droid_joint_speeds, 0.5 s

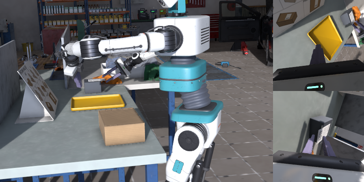R joints 61 56 -78 56 132 -18 -154, 713 -454 883, 83 22 -51, 45 28 85, 32. L joints 87 40 -93 83 108 -53 38, 583 87 959, 20 -56 -80, -2 -82 57, 0. Torso joints 385. Base. Camera -459 1731 1355, 39 -89 -22, -92 -39 -4

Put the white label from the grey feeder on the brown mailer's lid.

[0.07, -0.03, -0.05, -0.03, -0.05, -0.02, 0.08, 1.00, 0.00, 0.00, 0.00, 0.00, 0.00, 0.00, 0.00, 1.00, 0.000, 0.000, 0.000, 0.000]
